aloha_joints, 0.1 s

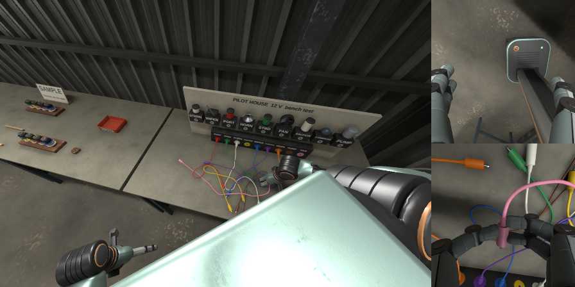R joints -48 63 125 35 -61 -31, 247 -393 85, 11 -4 -99, 36 93 0, 6, tips 0 -13 128, 12 10 130, -12 10 130. L joints -34 7 139 7 -105 91, 232 247 131, 0 -2 -100, -9 -100 2, 126, tips 0 75 145, 12 -74 147, -12 -74 147. Torso joints 906. Base. Head -26 53. Camera 121 -32 798, 53 -26 -80, -44 -90 0
[-0.587, 0.122, 2.425, 0.121, -1.833, 1.583, 1.00, 0.000, 0.075, 0.145, 0.012, -0.074, 0.147, -0.012, -0.074, 0.147, -0.837, 1.101, 2.182, 0.616, -1.058, -0.546, 0.05, 0.000, -0.013, 0.128, 0.012, 0.010, 0.130, -0.012, 0.010, 0.130, 0.906, 0.000, 0.000, 0.000, -0.451, 0.931]

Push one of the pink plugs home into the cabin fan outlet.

[-0.578, 0.161, 2.413, 0.158, -1.828, 1.613, 1.00, 0.000, 0.075, 0.145, 0.012, -0.074, 0.147, -0.012, -0.074, 0.147, -0.815, 1.068, 2.188, 0.609, -1.093, -0.567, 0.00, 0.000, 0.009, 0.111, 0.012, -0.009, 0.117, -0.012, -0.010, 0.116, 0.906, -0.032, -0.039, -0.086, -0.451, 0.931]
